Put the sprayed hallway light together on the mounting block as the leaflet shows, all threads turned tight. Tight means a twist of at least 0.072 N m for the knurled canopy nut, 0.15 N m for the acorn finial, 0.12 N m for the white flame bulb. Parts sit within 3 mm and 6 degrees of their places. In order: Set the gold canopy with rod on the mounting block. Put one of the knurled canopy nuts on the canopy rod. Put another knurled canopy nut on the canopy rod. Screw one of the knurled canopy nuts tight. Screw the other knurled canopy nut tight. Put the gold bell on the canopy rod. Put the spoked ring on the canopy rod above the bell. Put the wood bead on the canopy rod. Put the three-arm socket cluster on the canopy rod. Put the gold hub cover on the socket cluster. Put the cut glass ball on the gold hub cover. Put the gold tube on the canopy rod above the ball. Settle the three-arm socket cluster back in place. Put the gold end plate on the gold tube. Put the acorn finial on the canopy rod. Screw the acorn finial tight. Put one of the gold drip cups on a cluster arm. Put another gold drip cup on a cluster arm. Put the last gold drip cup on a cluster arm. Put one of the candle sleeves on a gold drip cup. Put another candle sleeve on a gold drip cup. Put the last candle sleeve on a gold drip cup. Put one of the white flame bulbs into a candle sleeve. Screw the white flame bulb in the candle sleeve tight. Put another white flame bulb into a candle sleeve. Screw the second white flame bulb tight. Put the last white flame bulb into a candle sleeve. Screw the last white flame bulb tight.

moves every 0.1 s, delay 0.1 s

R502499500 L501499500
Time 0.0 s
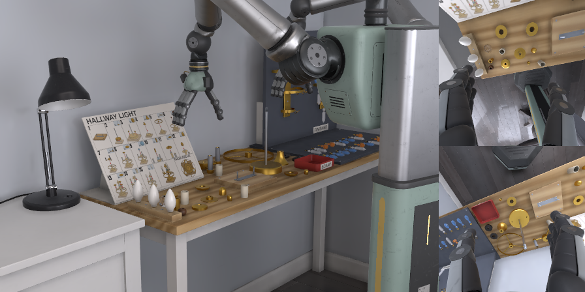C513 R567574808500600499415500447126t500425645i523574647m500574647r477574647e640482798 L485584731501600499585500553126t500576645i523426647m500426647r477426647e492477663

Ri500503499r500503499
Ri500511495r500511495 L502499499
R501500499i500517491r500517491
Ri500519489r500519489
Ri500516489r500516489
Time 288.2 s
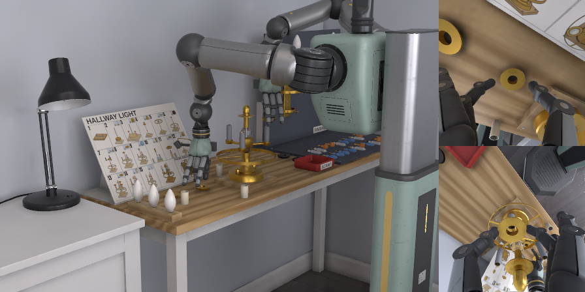C513 R544595794501600500519500402045t500468645i523582644m500531646r477578645e607499824 L486643766501600500532500595059t500539645i523397629m500463646r477397629e483529704

R498501499500500501500
hold
hold
R501500500
hold
hold
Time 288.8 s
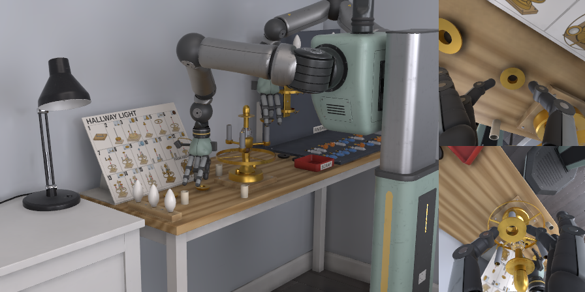C513 R543595794500600500519500402045t500468645i523582644m500531646r477578645e606499824 L486643766501600500532500595059t500539645i523397629m500463646r477397629e483529704

hold
hold
hold
R502499500
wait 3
R500505499501500500500 L502506500500499501500
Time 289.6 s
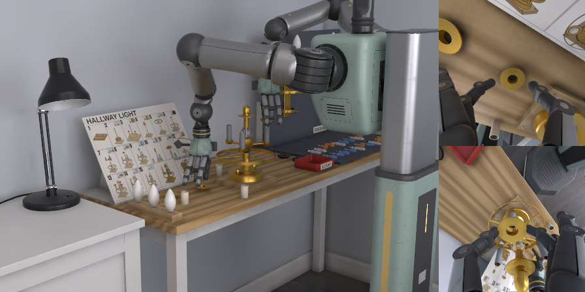C513 R543595794500600500519500402045t500468645i523582644m500531646r477578645e607499825 L486643766500600500532500595059t500539645i523397629m500463646r477397629e483529704

R500510498 L503511500
R500511498501500500500 L502512499
R500508499 L501509499
R501504499 L501506499
L501503500501500500500
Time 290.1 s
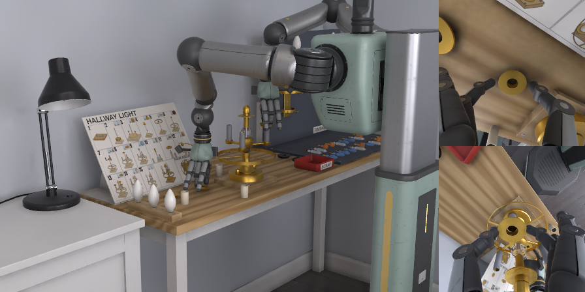C513 R543600794500600501519501402045t500468645i523582644m500531646r477578645e604502825 L487649766500600500531500595059t500539645i523397629m500463646r477397629e483532706

hold
hold
hold
hold
Lm500500501
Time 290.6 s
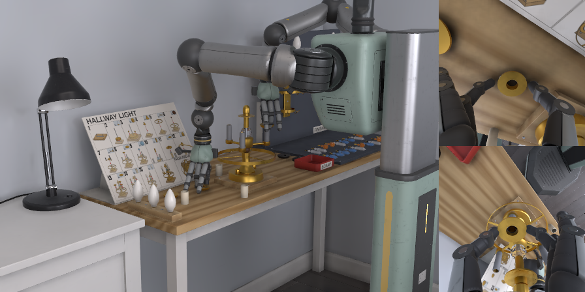C513 R543600794500600501519501402045t500468645i523582644m500531646r477578645e604502825 L487649767500600500531500595059t500539645i523397629m500462646r477397629e483533705

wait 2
R500507499 Lt500497500m500503500
R500515499 Lt500493500m500507500
R501520500 Lt500490500m500510500
R501520500 Lt500498500m500505500r500501501
R501517499 Lt500494499i500503502m500510498r500504504
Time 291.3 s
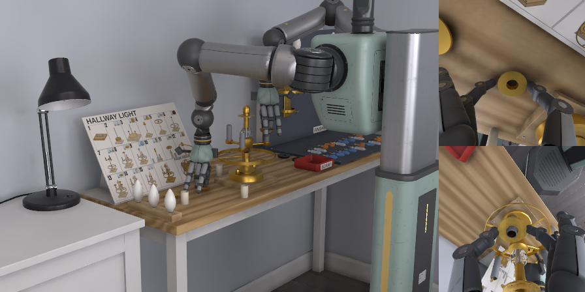C513 R543605794500600501519501402045t500468645i523582644m500531646r477578645e603505826 L487649766500600500531500595050t500534645i523397629m500466647r477397629e483533705

R501511499 Lt500491498i500506505m500516496r500506505
R501508499 Lt500490498i500506505r500506505
R501506499 Lt500490498i500506505m500515497r500506505
R501503500 Lt500490498i500506505r500506505
Re499498499 Li500507505r500507505
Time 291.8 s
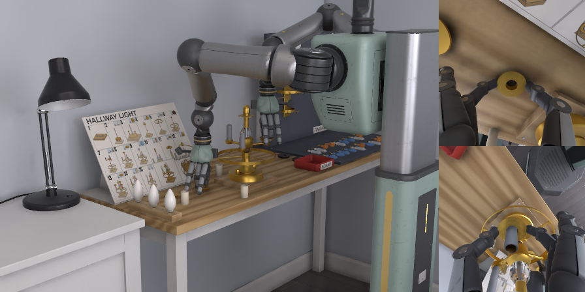C513 R543612793500600501519501402045t500468645i523582644m500531646r477578645e601509826 L487649767500600500531500595045t500532645i523405635m500469646r477405635e483533705

Li500507505
hold
Li500504502r500503502
Li500501501r500504502
Li500501501
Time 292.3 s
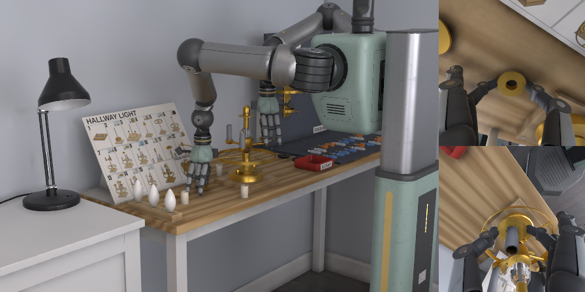C513 R543612794500600501519501402045t500468645i523582644m500531646r477578645e601508826 L487649767500600500531500595045t500532645i523413641m500469646r477413641e483533705

Li500502501r500503501
Li500500499r500504502
L501500500r500505502
hold
Lr500504502
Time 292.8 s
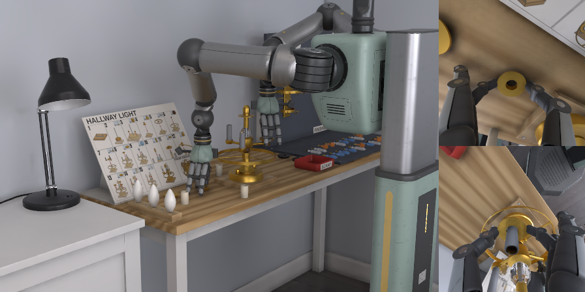C513 R543612794500600501519501402045t500468645i523582644m500531646r477578645e601508826 L487649767500600500531500595045t500532645i523417644m500469646r477420644e483533705

hold
hold
Rt500505499m500492499 L501490500
R501499499t500501500m500499500 L501479502
R501498499t500499500m500501500 L501469507500501500500
R501497499t500499500 L502462512500502500500
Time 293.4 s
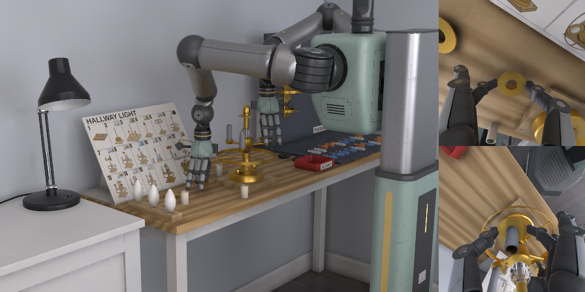C513 R543612794500600501519501402047t500468645i523582644m500532646r477578645e601508826 L487643768500600501531499595045t500532645i523417644m500469646r477422645e483530705

R501489500t500499500m500501500 L502454520500503500500
R502479501t500499500 L503448524500504500500
R508474508t500494500i500501499m500504500r500502499 L503444525500504500500
R515475518i500511493m500505500r500513493 L504444526500504500500
R525483533i500513492r500516491 L508445528499504500500
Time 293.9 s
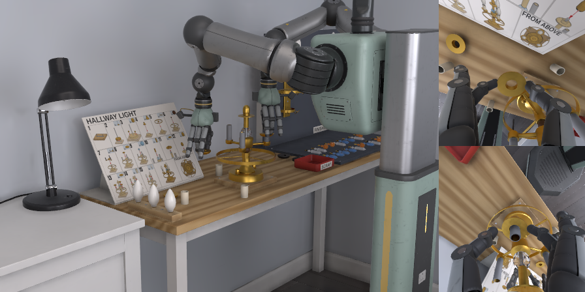C513 R545603796500600501519501402054t500464645i523583643m500535646r477579645e605504826 L487617779500600501537499593045t500532645i523417644m500469646r477422645e488517709

R534492545499500500500i500513491m500501500r500518488e546499516 L514447530499505500500
R539497550i500511492r500512491e550503515 L525455532500505500500
R539498549i500508493r500508493e547505512 L535466530500505500500
R534498542500500499500r500505496 L539482524500504500500
R528497536 L537494518500503500500
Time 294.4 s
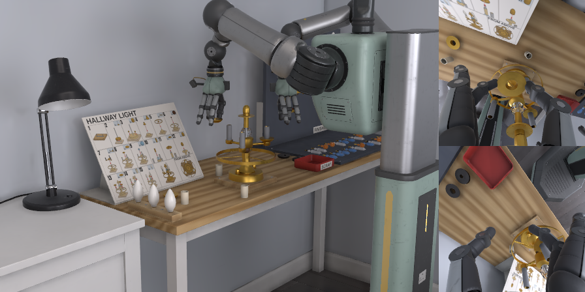C513 R563600820499600500519500402059t500461645i523600631m500538646r477600631e629504834 L500594796500600500545500589045t500532645i523417644m500469646r477422645e502505720

R520498525i500502499 L526503510
R513498517 L514506504
R506498507 L507505501501501500500
R502499501 L504502500
hold
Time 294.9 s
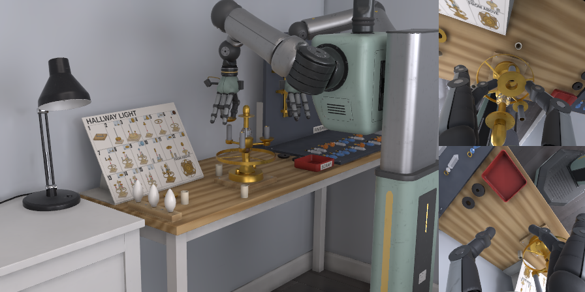C513 R571599831500600500519500402059t500461645i523603629m500538646r477602629e641506835 L510596801500600500548500588045t500532645i523417644m500469646r477422645e507505727

hold
hold
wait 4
R499499498 L499499497
hold
hold
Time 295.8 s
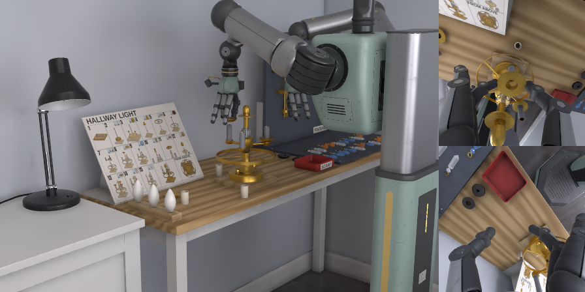C513 R570600831500600500519500402059t500461645i523603629m500538646r477602629e641506835 L510596800500600501548500588045t500532645i523417644m500469646r477422645e507505726

hold
hold
L501504499
L500509499501500499500
L500511498
L499508498
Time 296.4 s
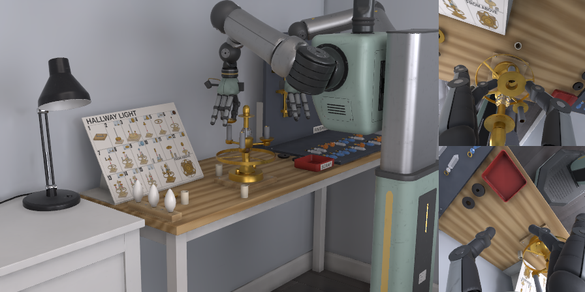C513 R570600831500600500519500402059t500461645i523603629m500538646r477602629e641506835 L510599801501600501548499588045t500532645i523417644m500469646r477422645e506507726

L500504499
hold
hold
hold
L500507498
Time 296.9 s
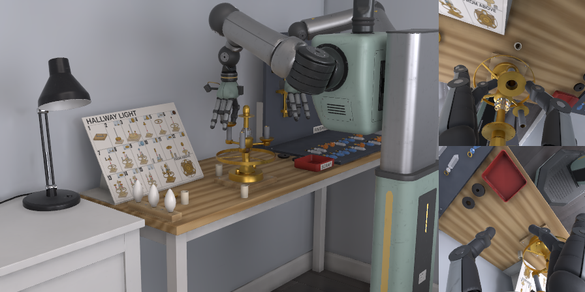C513 R570600831500600500519500402059t500461645i523602629m500538646r477602629e641506835 L510600801501600501548499588045t500532645i523417644m500469646r477422645e506508727

L500515498
L500520498
L500520499
L500517499
L500511499
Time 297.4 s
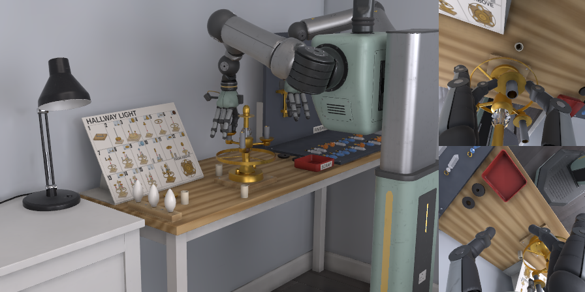C513 R570600831500600500519500402059t500461645i523603629m500538646r477602629e641506835 L510610801501600501548499588045t500532645i523417644m500469646r477422645e504514728

L500507498
L500506498
hold
hold
hold
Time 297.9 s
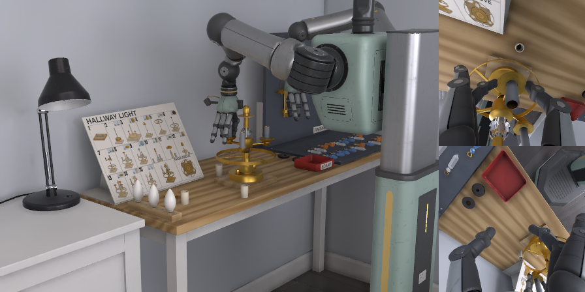C513 R570600831500600500519500402059t500461645i523603629m500538646r477602629e641506835 L510613801501600501548499588045t500532645i523417644m500469646r477422645e504515729

R492503499500494501500t500502500m500498500 Lt500492498i500495497m500511498
R482507499500486502500t500505500m500495500 Lt500497500i500498499m500504500
R471512500501479503500t500509500m500492500e474501499 L500499499t500501500i500501500m500499500
R464516501501473503500t500511500m500490500e467502498 L500497498i500501501e504496502
R457520501501468504500t500503499m500496499e463506498 L500488498t500501500e505491501
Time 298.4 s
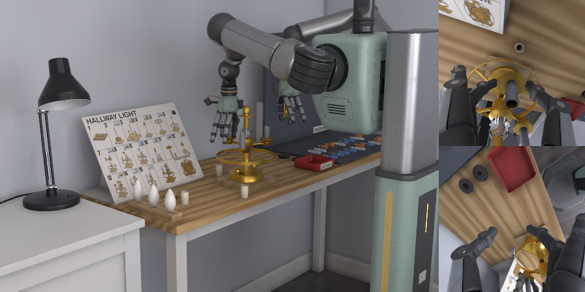C513 R561604831497600500541501409048t500466645i523602629m500532647r477602629e635507835 L510613801501600501548499588048t500533645i523417644m500468647r477422645e504515729

R454522499500466505500t500506498i500497502m500490498r500497503e463514499 L498478498t500501500m500500499
R454522496500465506500t500502500i500500499m500498500r500500499e464521500 L488474498500498500500t500504500i500496497m500497500r500494497
R455522493499464506500t500501500i500501499r500501499 L475477496500497500500t500507500i500491494m500494500r500488494
R455522490498464505500t500504500i500500501m500495500r500499500 L462492488500495500500t500506500i500486491m500496501r500486492
R456523487498464505500t500502501i500501499m500500501r500501499 L452510477500493500500t500503500i500488492r500487492
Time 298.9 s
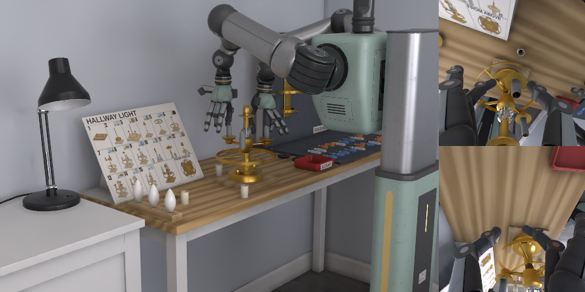C513 R534617830489599493591507458035t500472644i523603629m500525646r477602630e611515833 L500603799500600501544499590057t500538645i523408638m500463646r477411640e503509725

R456522484498465505500t500503500i500499501m500496499r500500501 L455524465500493500500i500492493r500490493
R457522481497464504500t500500501i500501499m500502500r500502499 L461530456500492500500i500495495r500491493
R459521478497465503500i500504496m500502500e452524476 L469533453500493500500i500495496r500494495
R461521477496465503500t500499500i500504497e451527471 L471534451500493500500i500496497r500496496
R466518478496470502500e455527469 L473534452500493500500i500498498
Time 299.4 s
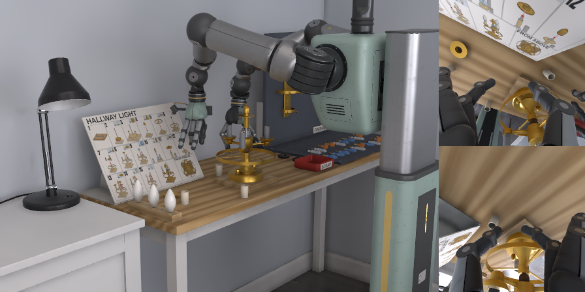C513 R511630820492598479597512522034t500473645i523601631m500525646r477603629e586526822 L479619777501600501531499595058t500539645i523398630m500463647r477399631e487517707

R472515481497475502500i500502498e460524466 L473534452499493501500r500498498
R481511486498482501500e470520472 L474535452499493501500i500499499r500498498
R488505491499489501500e481514480 L475532455500493500500i500498498e482528466
R495503495499494501500e488511489 L479529459500494500500
R498500498500496501500e493508491 L481524465500495500500i500496497
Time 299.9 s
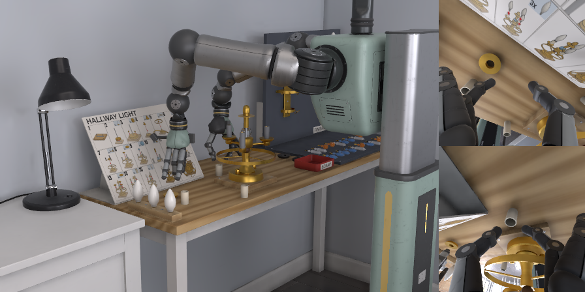C513 R501635813498596474585516550034t500473645i523603629m500525646r477603629e573534810 L465637753501600501519499598058t500539645i523400632m500463647r477402633e477528688

L487518475500496500500r500497498
L492511484i500497497
L497505492500499501500i500499499r500496496
L499502496
hold
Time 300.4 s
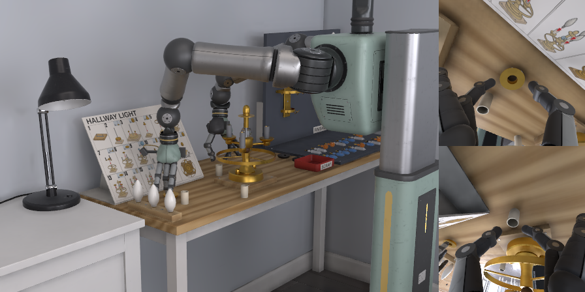C513 R501636813498597474585516551034t500473645i523603629m500525646r477603629e572535810 L460643745500600501515499599058t500539645i523397629m500463647r477399631e476531682

hold
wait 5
R503500500 L502498501
R504500501 L503498502
hold
L502499500
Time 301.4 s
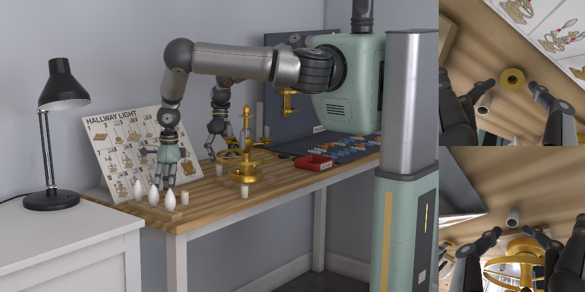C513 R501636813498597474585516551034t500473645i523603629m500525646r477603629e573534810 L461643745500600501515499599058t500539645i523397629m500463647r477398629e476531683

hold
hold
L502503500499499500500
L503509500
L503511500
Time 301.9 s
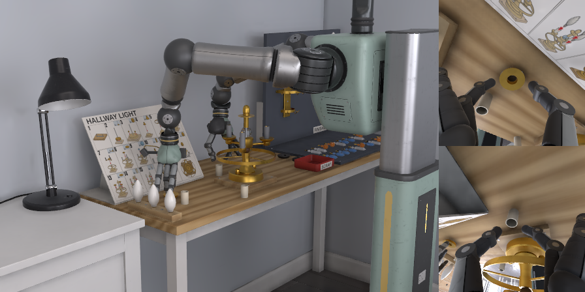C513 R501636813498597474585516551034t500473645i523603629m500525646r477603629e573534810 L461645745500600500514500599058t500539645i523397629m500463647r477398629e476532684

L502510499
L501507499
L501503499
L501500500
hold
L502500500m500499500
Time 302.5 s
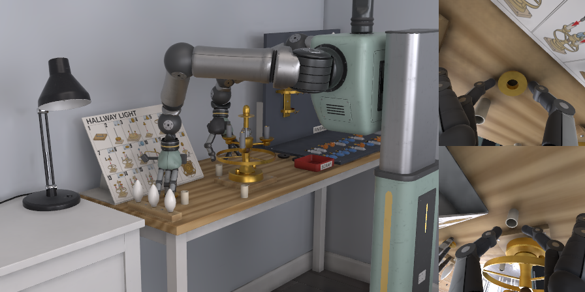C513 R501636813498597474585516551034t500473645i523603629m500525646r477603629e573534810 L461649745500600500514500599058t500539645i523397629m500463647r477398629e476534684

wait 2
Lt500498500m500503500
Lt500494500m500506500
Lt500491500m500510500
Lt500495500m500505500
Lt500495500m500505500
Lt500498500
Lt500495499i500503503m500509498r500503503
Lt500492498i500506505m500515497r500505504
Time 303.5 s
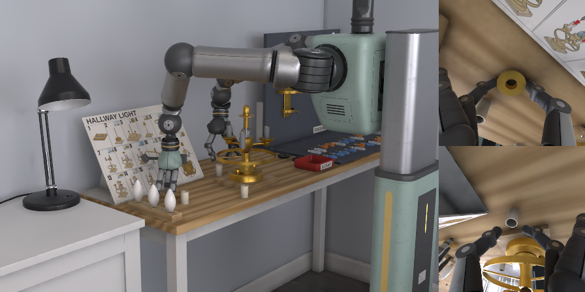C513 R501636813498597474585516551034t500473645i523603629m500525646r477603629e573535810 L461649745500600499514501599048t500532645i523397629m500467647r477398629e476534684

Lt500490497i500506505m500516496r500506505
Lt500490498i500506505m500516497r500506505
Li500506505r500506505
Li500506505r500507505
Li500506505r500507504
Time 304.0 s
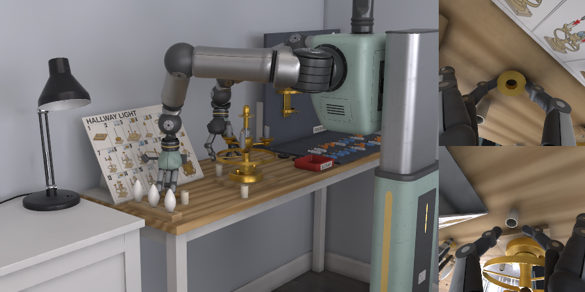C513 R501636813498597474585516551034t500473645i523603629m500525646r477603629e573535810 L461649745500600500514500599045t500531645i523406636m500469646r477406636e476534684

L501496500r500507504
L501488501r500507504
L502478504500497500500t500490498m500516496r500507504
L504469510500493500500r500507504
L507462517500489500500i500499499r500506503
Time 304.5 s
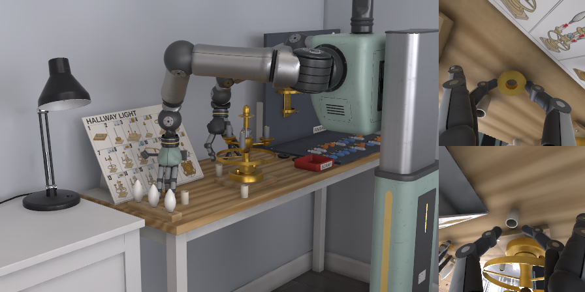C513 R501636813498597474585516551034t500473645i523603629m500525646r477603629e573534810 L462643746500600500511500599045t500531645i523412641m500469647r477417642e476530684

L512456524500484500500
L519451528500480500500
L530453526500478500500
L540458521500477500500e508481515
L547463517500478500500e510475514
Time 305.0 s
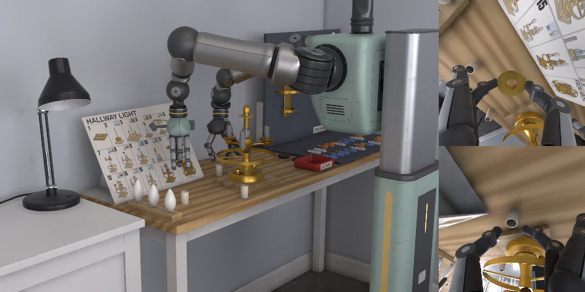C513 R501636813498597474585516551034t500473645i523603629m500525646r477603629e573534810 L472620759500600500477500597045t500531645i523416643m500469647r477421645e479520690

L552467514500479499500e512473515
L556470512500479499500e514473515
L557473510500479499500e515475516
L555475509500479500500e516476517
L553476508500480500500e516479517
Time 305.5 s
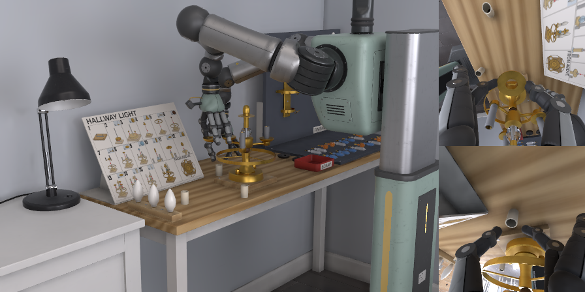C513 R501636813498597474585516551034t500473645i523603629m500525646r477603629e573534810 L500603765500600500442500581045t500531645i523416643m500469647r477421645e487505697

L547479507500483499500e517480516
L538485505500487499500e515484513
L526492504500491499500
L515499502500494499500
L508501500
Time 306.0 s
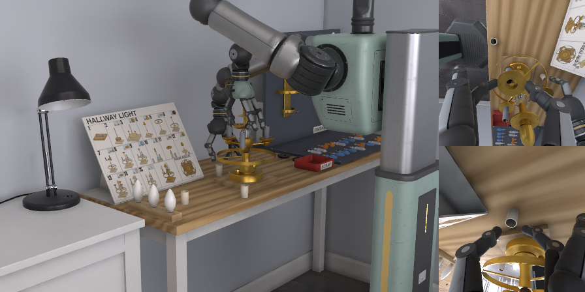C513 R501636813498597474585516551034t500473645i523603629m500525646r477603629e573535810 L520595768500600500423500564045t500531645i523416643m500469647r477421645e493499703

L504500500500499500500
hold
hold
L501499499
hold
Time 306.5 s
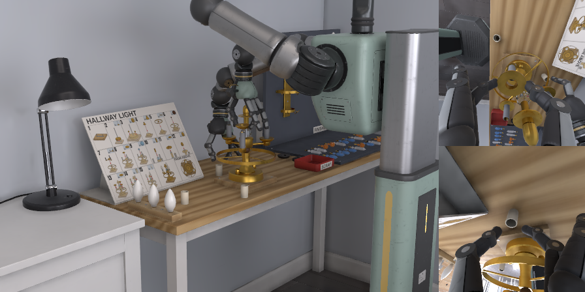C513 R501636813498597474585516551034t500473645i523603629m500525646r477603629e573535810 L521596769500600500422500563045t500531645i523416643m500469647r477421645e493499704

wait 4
L500500499
hold
hold
R500507497 L501504499
R499515496500499500500 L500509498
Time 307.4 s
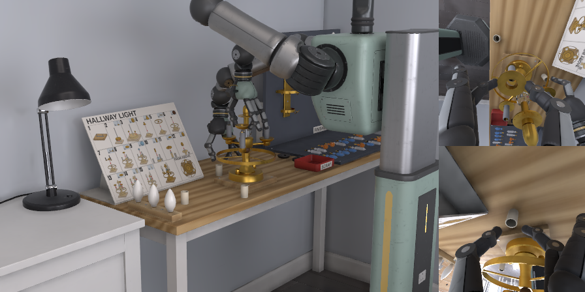C513 R501636813498597474585516551034t500473645i523603629m500525646r477603629e573535810 L521596769500600500422500563045t500531645i523416643m500469647r477421645e493499703

R500517496 L500510499
R501513498 L500508499
R501508499
R502504499 L502501499
hold
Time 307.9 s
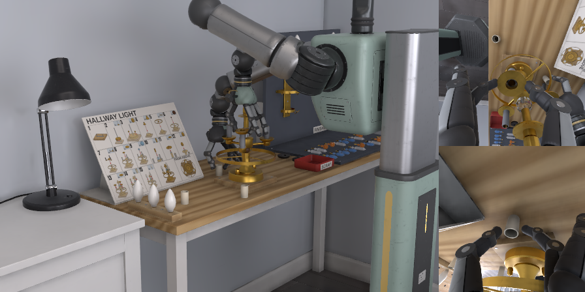C513 R501644812498597474584516552034t500473645i523603629m500525646r477603629e571540808 L521600768500600500422500563045t500531645i523416643m500469647r477421645e492502704

hold
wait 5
R501499499
hold
R501499499
hold
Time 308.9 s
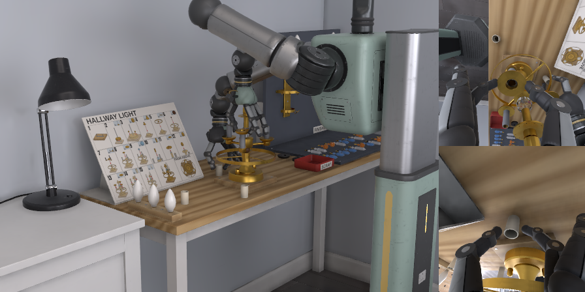C513 R501644812498597474584516552034t500473645i523603629m500525646r477603629e571540808 L521600768500600500422500563045t500531645i523416643m500469647r477421645e492502704

hold
Rt500503500m500498500 L501507500
Rt500507500m500494500 L500515500
Rt500507500m500491500 L500520499
Rm500496500 L500520499
R502499500t500505500m500496500 L500516499
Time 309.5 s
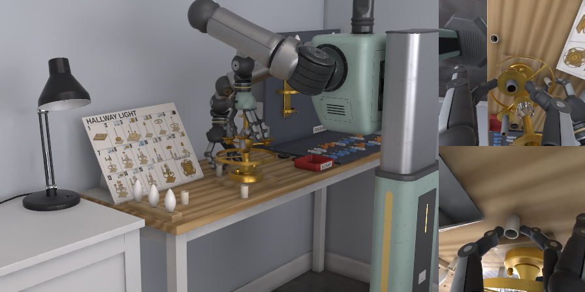C513 R501644812498597474584516552025t500478645i523603629m500520646r477603629e571540808 L521606768500600500422500563045t500531645i523416643m500469647r477421645e491505706

Rt500502499i500499501m500497499 L501512500
Rt500505498i500496504m500491497r500498502 L501508500
Rt500508497i500494505m500486495r500494505 L501506499
Ri500494505m500486495r500492506 L501503499
Rt500509497i500494505m500486495r500493505
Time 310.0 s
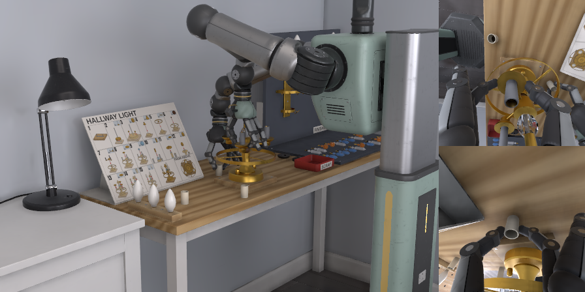C513 R501644812498597474584516552020t500480645i523599633m500518646r477599632e571540808 L520613768500600500422500563045t500531645i523416643m500469646r477421645e490509708

Ri500494505r500494505
Ri500494505r500493504
Ri500494504r500493504
Rr500496503
R501497499i500497502 Lt500492499i500497498m500512498r500501500
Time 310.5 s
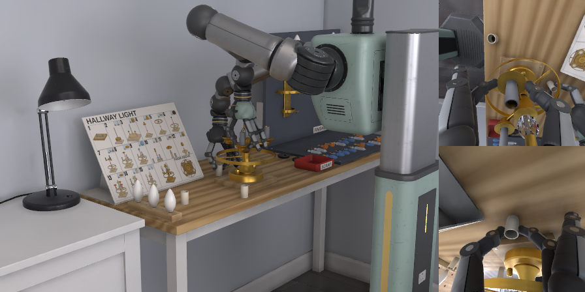C513 R501644812498597474584516552019t500480644i523590639m500517646r477586642e571540808 L520613768500600500422500563045t500531645i523416643m500469646r477421645e490509708

R502489500500501500500i500496502 Lt500497499i500499499m500504499
R504478503500502500500 L501499499t500501500i500499500m500499500r500499500
R512470512500506500500 Lr500499500
R519466520500511500500i500496502 L501497499t500501500i500498499
R527460528500515500500 L501487500t500501500m500499500
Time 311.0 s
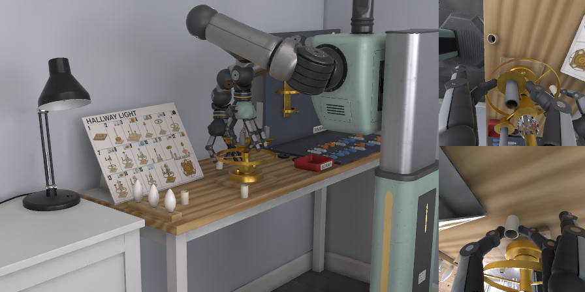C513 R503634816496597475587516546019t500480644i523585642m500517646r477589640e578531815 L520613768500600500422500563048t500533645i523416643m500468647r477421645e490509708

R533455528500518500500i500496502 L501477500t500503500i500497498m500497500r500496498e504486495
R538451515499522500500 L501474499t500507500i500492495m500494500r500489494e505484495
R542451497499524500500i500497501e558479532 L502476499t500505500i500493496m500495500r500486492e504487495
R541455478500523500500 L501485499i500489492m500497500r500487491
R539459464500521499500i500497501 Li500493495r500487491
